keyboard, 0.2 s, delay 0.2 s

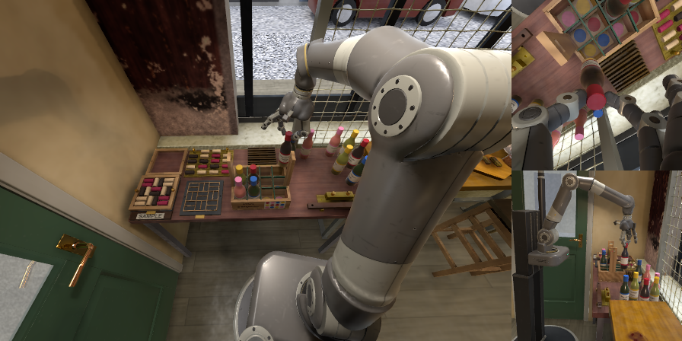R 132 506 560, -8 100 6, -80 -10 59, 20, tips 0 -24 174, 30 98 175, 0 19 177, -30 95 176. Base. Camera 1664, 0 80 60, 100 0 0

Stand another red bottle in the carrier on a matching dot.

> a48 r8 w1 q3 x15
